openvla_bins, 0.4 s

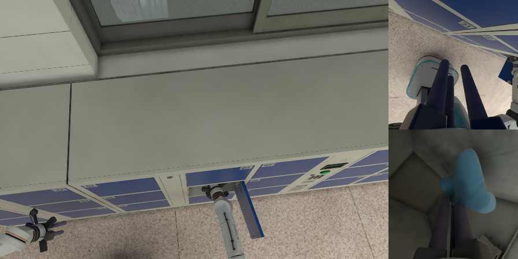R 82 261 1712, -28 -58 77, 16 76 63, 13. L -594 433 1330, 26 14 96, 70 -71 -9, 30. Camera 2153, 0 -37 -93

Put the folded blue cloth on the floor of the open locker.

123 103 144 133 128 129 17 128 128 128 128 128 128 66
